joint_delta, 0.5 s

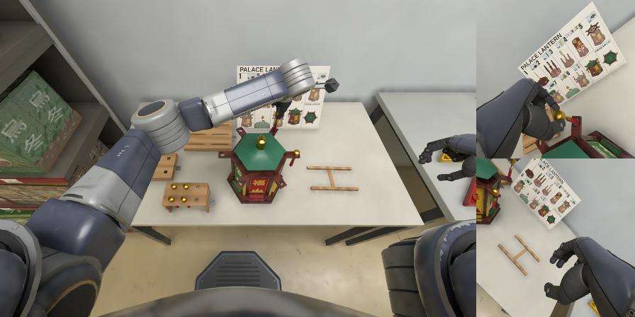R joints 101 58 -52 96 79 -95 -34, 343 -507 333, 0 0 -100, 97 25 0, 36, tips 14 21 124, 24 72 125, 6 72 125, -9 40 66, -21 39 60. L joints -14 78 -72 57 35 -83 68, 580 -140 299, 0 0 -100, -100 0 0, 7, tips 15 -32 124, 15 -62 125, 7 -45 63, -10 -42 56, -22 -41 51. Torso joints 687. Base. Head 0 57. Camera 103 -3 754, 54 0 -84, 0 -100 0

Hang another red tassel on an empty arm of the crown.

R500500500500500500500501t500500500r500500500l501500500 L495443476474466561518493t501490497i501510497m500500500r500500500l500500500 B500500500 E501499
